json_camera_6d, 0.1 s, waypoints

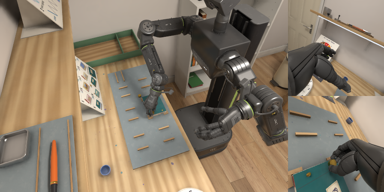R 49 92 1100, 7 64 77, -60 64 -48, 13, tips 12 25 104, 20 50 105, 5 51 106, -9 36 47, -18 35 43. L 184 76 620, -82 6 57, 39 -67 63, 81, tips 13 10 103, 18 -89 104, 3 -90 105, -11 -90 102, -24 -88 86. Base. Camera 946, -7 -64 -76
{"right": {"position": [0.049, 0.092, 1.100], "rotation": [0.797, 0.429, -0.425, -0.600, 0.642, -0.477], "gripper": 0.013, "thumb": [0.012, 0.025, 0.104], "index": [0.020, 0.050, 0.105], "middle": [0.005, 0.051, 0.106], "ring": [-0.009, 0.036, 0.047], "little": [-0.018, 0.035, 0.043]}, "left": {"position": [0.184, 0.076, 0.620], "rotation": [-0.420, -0.741, -0.524, 0.392, -0.669, 0.632], "gripper": 0.081, "thumb": [0.013, 0.010, 0.103], "index": [0.018, -0.089, 0.104], "middle": [0.003, -0.090, 0.105], "ring": [-0.011, -0.090, 0.102], "little": [-0.024, -0.088, 0.086]}, "base": [0.000, 0.000, 0.000]}

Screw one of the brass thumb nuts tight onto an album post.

{"right": {"position": [0.049, 0.092, 1.100], "rotation": [0.187, 0.747, -0.639, -0.980, 0.186, -0.069], "gripper": 0.000, "thumb": [0.014, 0.038, 0.101], "index": [0.019, 0.044, 0.103], "middle": [0.005, 0.043, 0.103], "ring": [-0.008, 0.034, 0.048], "little": [-0.018, 0.035, 0.043]}, "left": {"position": [0.185, 0.077, 0.619], "rotation": [-0.418, -0.741, -0.525, 0.391, -0.669, 0.632], "gripper": 0.081, "thumb": [0.013, 0.010, 0.103], "index": [0.018, -0.089, 0.104], "middle": [0.003, -0.089, 0.105], "ring": [-0.011, -0.090, 0.102], "little": [-0.024, -0.088, 0.086]}, "base": [0.000, 0.000, -0.001]}
